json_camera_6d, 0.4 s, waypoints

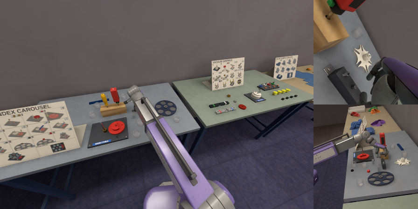R -134 -15 866, 31 62 72, -38 -62 69, 14, tips 17 24 104, 17 69 105, 6 36 87, -9 31 78, -18 32 70. Base. Camera 644, 0 -74 -67
{"arm": {"position": [-0.134, -0.015, 0.866], "rotation": [-0.871, 0.489, -0.043, -0.381, -0.617, 0.689], "gripper": 0.014, "thumb": [0.017, 0.024, 0.104], "index": [0.017, 0.069, 0.105], "middle": [0.006, 0.036, 0.087], "ring": [-0.009, 0.031, 0.078], "little": [-0.018, 0.032, 0.070]}, "base": [0.000, 0.000, 0.000]}

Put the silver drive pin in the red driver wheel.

{"arm": {"position": [-0.133, -0.012, 0.869], "rotation": [-0.870, 0.491, -0.042, -0.382, -0.619, 0.687], "gripper": 0.009, "thumb": [0.017, 0.027, 0.103], "index": [0.018, 0.063, 0.104], "middle": [0.006, 0.036, 0.085], "ring": [-0.009, 0.030, 0.076], "little": [-0.017, 0.032, 0.069]}, "base": [0.000, 0.000, 0.000]}
